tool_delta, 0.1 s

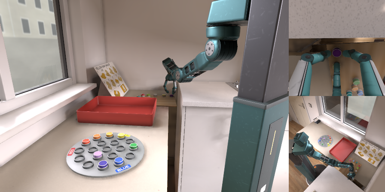R 213 366 1405, 0 100 0, -62 0 -79, 37, tips 0 -27 153, 23 13 153, -23 13 152. Base. Camera 1239, 0 27 96, 100 1 0

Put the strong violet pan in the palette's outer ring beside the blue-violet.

R500499503500500500501t500501500i500500500m500500500 B500500500
